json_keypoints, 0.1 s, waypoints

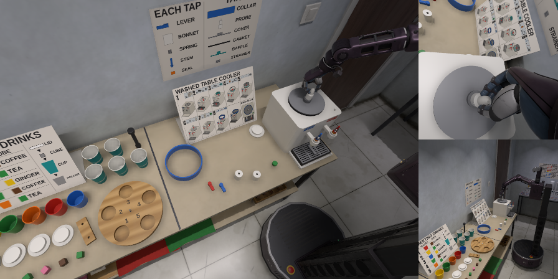R 543 -47 296, -26 -27 -93, 65 66 -38, 14, tips 12 25 104, 20 51 105, 5 52 105, -8 33 50, -18 33 45. Base. Camera 108 670 988, 47 -24 -85, -42 -91 2
{"arm": {"points": [574.5, -15.0, 406.8, 531.8, -58.5, 302.0, 553.8, -36.2, 289.3], "thumb": [11.9, 25.2, 104.1], "index": [20.2, 50.7, 105.4], "middle": [5.4, 52.4, 105.2], "ring": [-8.0, 33.4, 49.6], "little": [-17.7, 33.1, 44.9]}, "base": [0.0, 0.0, 0.000]}

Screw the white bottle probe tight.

{"arm": {"points": [583.3, -26.2, 407.1, 535.3, -51.9, 299.7, 551.9, -42.9, 292.0], "thumb": [14.7, 36.4, 101.1], "index": [18.4, 44.5, 103.4], "middle": [5.3, 46.3, 102.2], "ring": [-8.1, 34.4, 48.3], "little": [-17.7, 34.1, 43.4]}, "base": [0.1, -0.2, 0.000]}
